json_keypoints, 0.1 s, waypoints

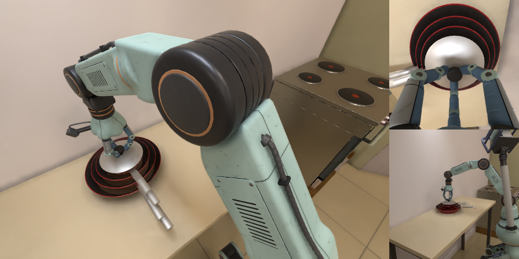R 501 142 118, 1 1 -100, 79 -62 0, 26, tips 0 -20 146, 19 11 146, -18 10 146. Base. Camera 47 162 571, 59 -42 -69, -58 -81 0
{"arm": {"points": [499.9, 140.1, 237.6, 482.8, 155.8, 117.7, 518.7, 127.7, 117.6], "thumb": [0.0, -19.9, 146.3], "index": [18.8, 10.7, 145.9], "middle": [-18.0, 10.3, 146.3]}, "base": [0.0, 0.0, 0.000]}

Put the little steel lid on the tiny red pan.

{"arm": {"points": [499.8, 140.7, 237.7, 488.4, 151.2, 117.7, 513.0, 132.3, 117.7], "thumb": [0.0, -11.9, 143.3], "index": [8.8, 5.7, 141.9], "middle": [-8.0, 4.3, 141.3]}, "base": [0.1, -0.3, 0.000]}
